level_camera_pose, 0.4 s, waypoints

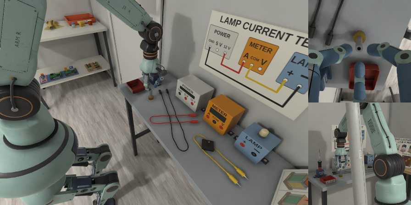R -12 433 591, 0 100 0, -99 0 -15, 27, tips 0 -21 146, 18 11 146, -19 11 146. Base. Camera 1317, 1 68 73, 100 -1 0
R497608398500600500401500485027t500500500i500500500m500500500 B500500500

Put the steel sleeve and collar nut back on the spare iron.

R497621398500600500401500485027m501500500
